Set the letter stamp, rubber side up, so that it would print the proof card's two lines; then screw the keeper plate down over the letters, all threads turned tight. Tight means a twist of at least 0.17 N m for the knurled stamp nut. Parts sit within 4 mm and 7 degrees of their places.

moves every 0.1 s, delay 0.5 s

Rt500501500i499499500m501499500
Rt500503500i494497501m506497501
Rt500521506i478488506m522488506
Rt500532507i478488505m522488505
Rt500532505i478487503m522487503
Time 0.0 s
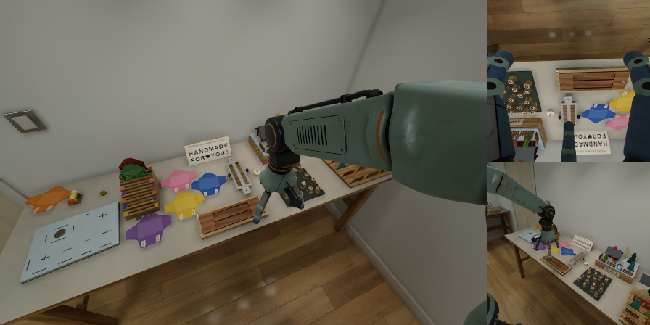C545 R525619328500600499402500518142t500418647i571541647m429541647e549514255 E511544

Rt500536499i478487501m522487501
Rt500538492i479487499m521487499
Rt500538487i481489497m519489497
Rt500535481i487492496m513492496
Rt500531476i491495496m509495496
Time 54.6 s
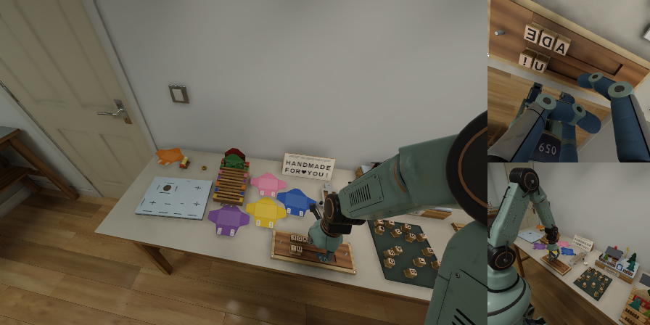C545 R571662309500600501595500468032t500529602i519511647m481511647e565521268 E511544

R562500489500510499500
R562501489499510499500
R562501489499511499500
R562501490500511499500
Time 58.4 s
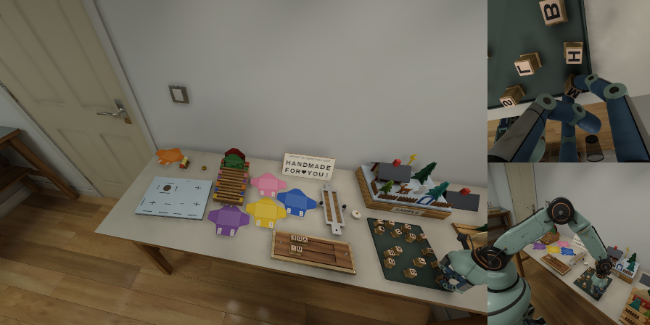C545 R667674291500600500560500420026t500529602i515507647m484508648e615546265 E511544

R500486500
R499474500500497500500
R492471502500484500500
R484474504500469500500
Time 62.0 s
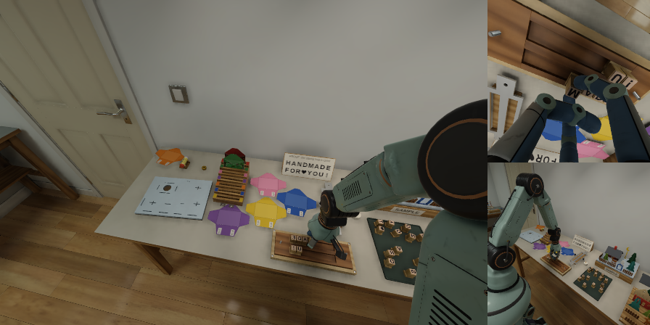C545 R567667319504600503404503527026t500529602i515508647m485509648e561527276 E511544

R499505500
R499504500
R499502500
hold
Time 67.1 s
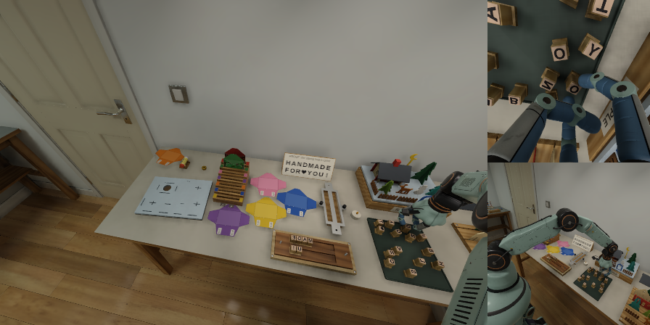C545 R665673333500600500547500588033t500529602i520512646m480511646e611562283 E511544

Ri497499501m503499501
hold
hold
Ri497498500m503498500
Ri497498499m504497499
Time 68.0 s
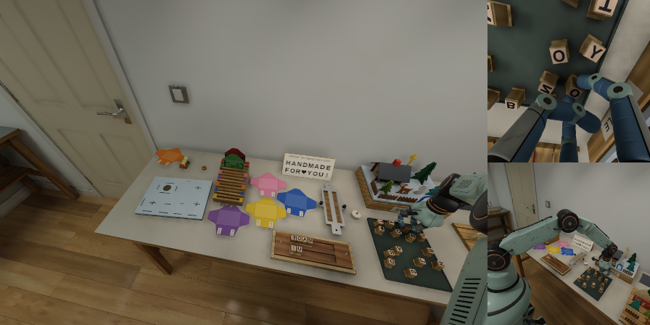C545 R665674333500600500547500588029t500529602i517510647m483510647e612563283 E511544

Ri494499498m506499497
Ri493499498m506500498
Ri492500497m507500497
R500498500
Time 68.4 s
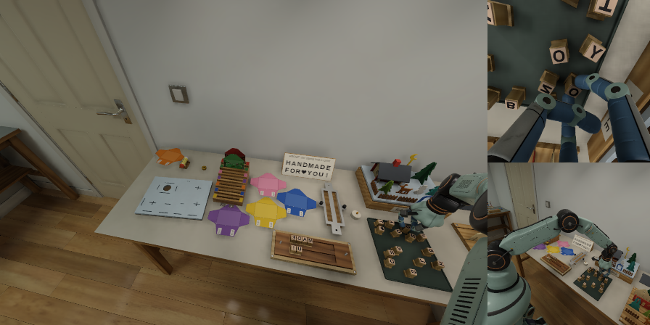C545 R665674333500600500547500588026t500529602i516508648m485508647e612563283 E511544

R500487500
R497476499500498500500
R486469497500490500500
R472469494500480500500
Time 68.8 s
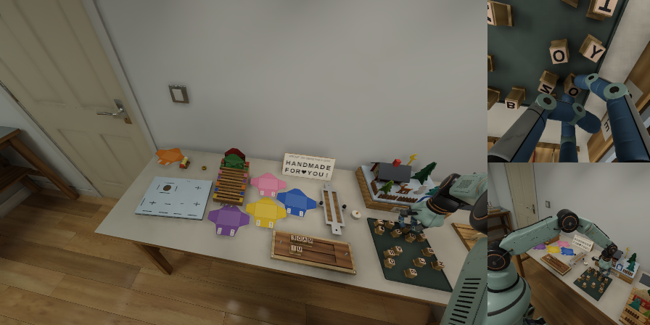C545 R665674333500600500547500588026t500529602i516508648m486507647e612563283 E511544

R457477491499473500500
R446487489499470500500
R441495488499470500500
R441497487499470501500
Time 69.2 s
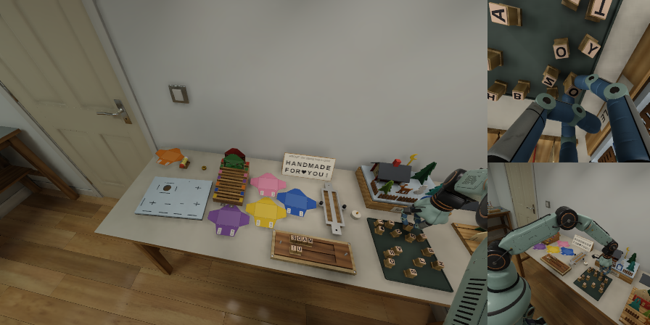C545 R662665333500600500541500591025t500529602i515508647m485508647e608556281 E511544

R441498487499471501500
R441499487499472501500
R441500488499472501500
R441500488499472501500
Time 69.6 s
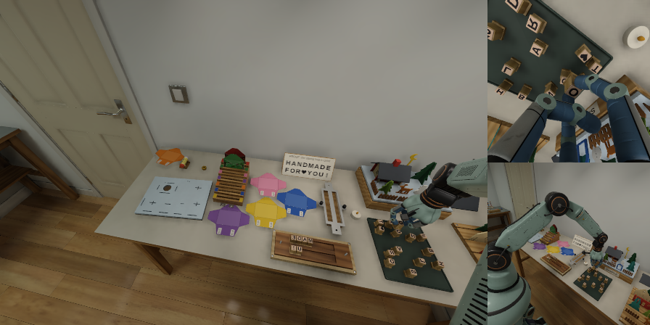C545 R641658328501600500500500600026t500529602i515508647m485508647e596540277 E511544

R441500488499472501500
R441501487499471501500
R441501487499471501500
R442501488499471501500
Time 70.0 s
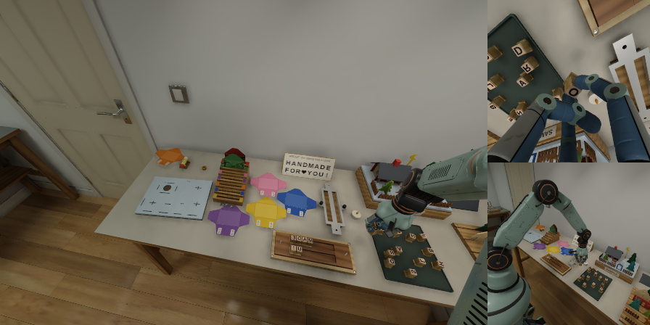C545 R615658323501600499458501591025t500529602i515508647m485508647e583530274 E511544

R442502488499471501500
R444504488499470502500
R453509490499472502500
R465513493499477501500
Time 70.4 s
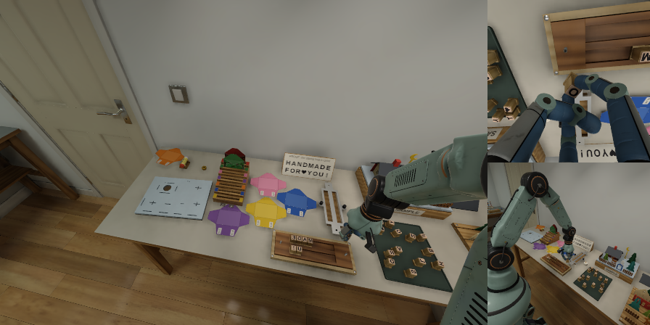C545 R589658317501600498423502564026t500529602i515508647m485508647e571524270 E511544

R482517497499486501500
R494517500
R500511500
hold
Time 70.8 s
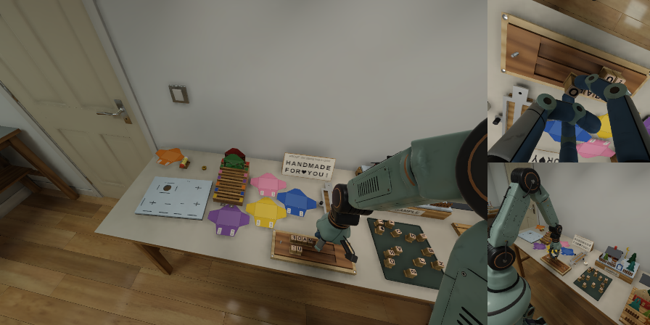C545 R566660312501600497403501525026t500529602i515508647m485508647e561522270 E511544

R500500500
hold
hold
hold
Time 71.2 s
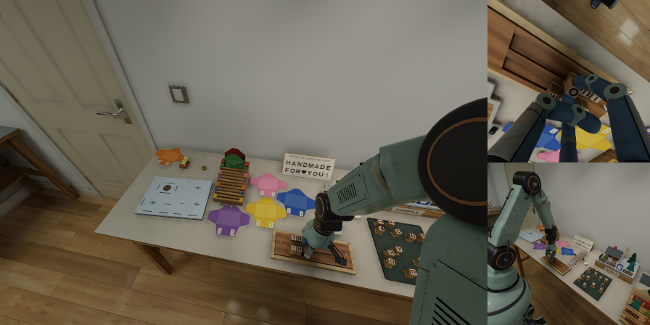C545 R561666311501600496401501513026t500529602i515508647m485508647e559525274 E511544

hold
R501500501
hold
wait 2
R497501500499499501500
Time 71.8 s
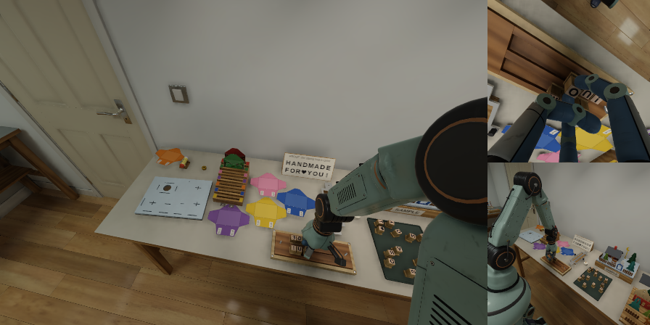C545 R561666311500600496401501513026t500529602i515508647m486508647e559525274 E511544

R494503501
R495504501
R498505500
R500505500
R500505500
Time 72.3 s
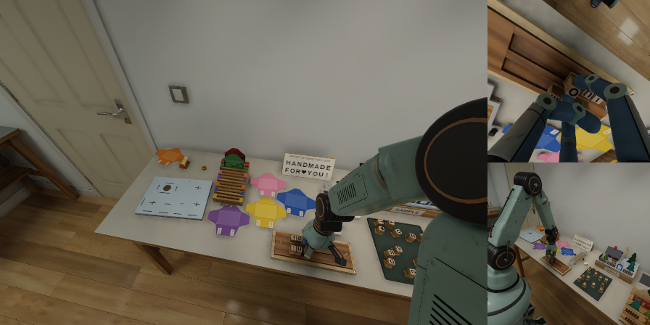C545 R561666311500600496401501513026t500529602i515508647m486508647e559525275 E511544

R500505500
R499504500
R499502500
R499501500
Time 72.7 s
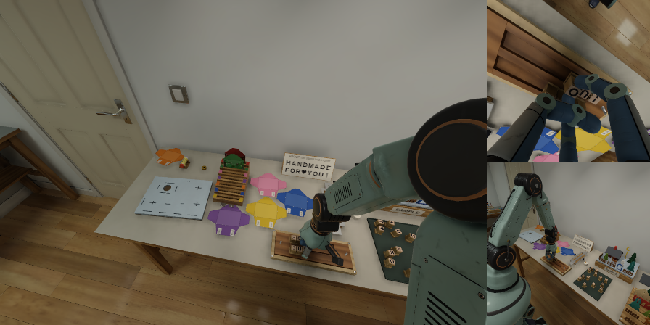C545 R559668311499600496401500512026t500529602i515508647m486508647e559527277 E511544

Ri494500498m505500498
hold
hold
hold
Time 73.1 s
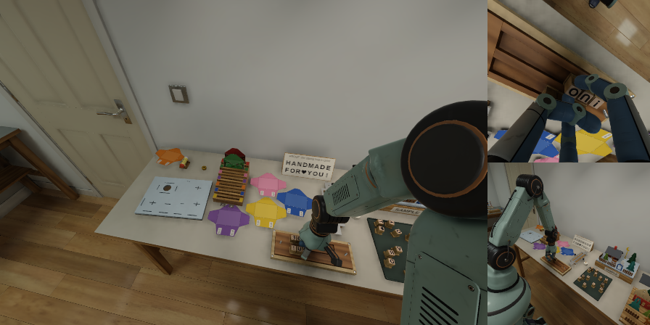C545 R559670311499600496401500512026t500529602i515509648m486507647e559528278 E511544

Ri503502500m497501500
hold
Rm498502500
Ri503502500m498502500
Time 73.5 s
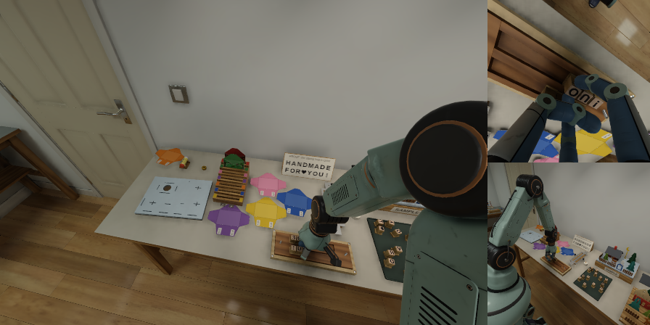C545 R559670311499600496401500512026t500529602i515509647m485507647e559528278 E511544

Ri501501500m498502500
Rm498503500
Ri499499500m497503501
Rm496503501
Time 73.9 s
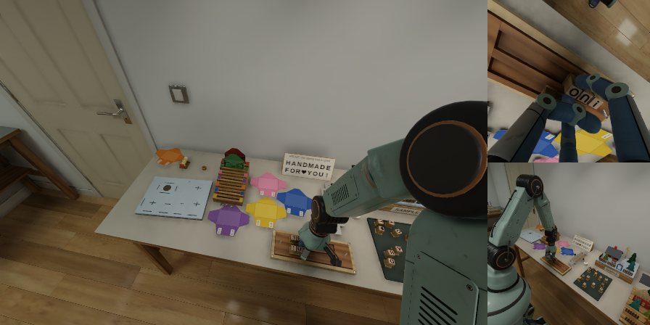C545 R559670311499600496401500512028t500529602i518510647m485508646e559528278 E511544

Rm494503502
hold
Rm494503502
Rm494503502
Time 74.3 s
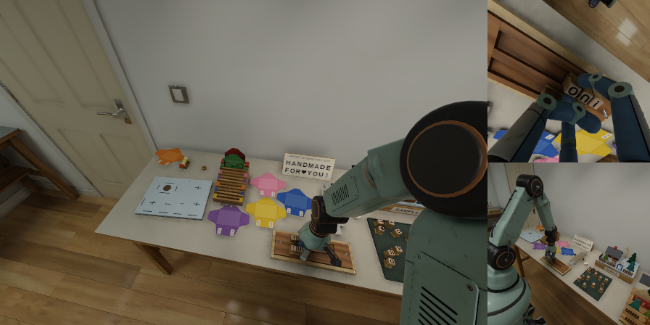C545 R559670311499600496401500512029t500529602i519511647m485508645e559528278 E511544

Rm494503502
R500494501499502500500m494503502
R502483501499504500500
R515479498500514500500m498501501
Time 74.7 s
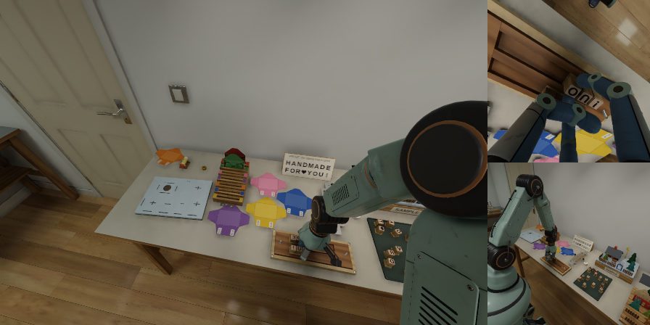C545 R559670311499600496401500512030t500529602i518510647m483509645e559528278 E511544

R533484494501527499500i501501500m501500500
R548490492500536498500m502499500
R556494492500538498500i501501499m502500499
R559497492501538498500
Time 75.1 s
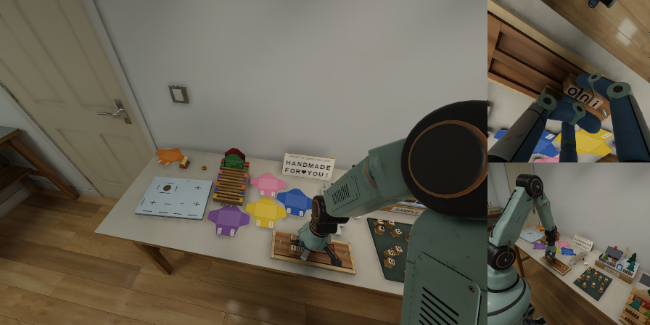C545 R559668311499600495401500514033t500529602i518510647m479511647e559526275 E511544

R559499491501537498500
R560501491500537499500
R561501491500537499500
R560501491501537498500
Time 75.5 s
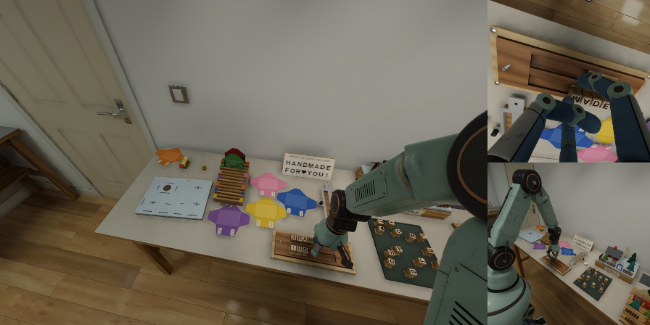C545 R575662309499600496416501554033t500529602i519511647m479511647e567523269 E511544

R558503491501537498500
R554506492501536499500
R546510494500533499500
R531513496500525499500
